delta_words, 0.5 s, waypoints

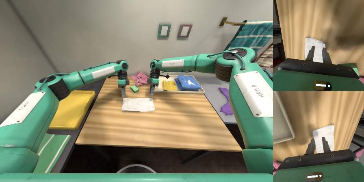R 112 490 492, -13 90 -41, 8 -40 -91, 26. L -95 483 470, 1 92 -40, 3 40 92, 27. Base. Head 0 43. Camera 1334, 0 69 73, 100 0 0

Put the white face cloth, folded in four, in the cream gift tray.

R left 1 up 37 near 2 tipaway 13 ccw 12 open 9 L left 21 up 42 away 6 tipaway 12 cw 7 tipright 2 open 8 B500500500
